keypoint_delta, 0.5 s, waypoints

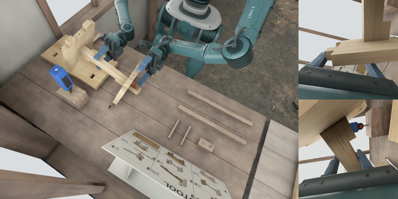R -175 578 461, -52 0 -85, -5 100 3, 52. L -3 572 392, -56 0 -83, -1 100 1, 96. Base. Camera 750, 5 89 45, 100 -6 0

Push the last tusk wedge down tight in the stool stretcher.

R502498501501508499506488495 L489503486502470500500534500 B500500500
